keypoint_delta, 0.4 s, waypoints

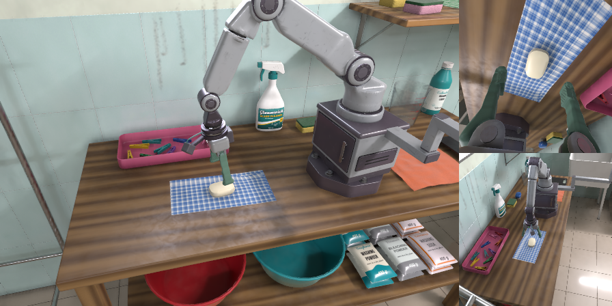R -25 532 698, 12 99 4, -35 0 93, 97. Camera 622, 0 57 82, 100 0 0

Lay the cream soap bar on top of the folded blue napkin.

R496455499504499496501500504
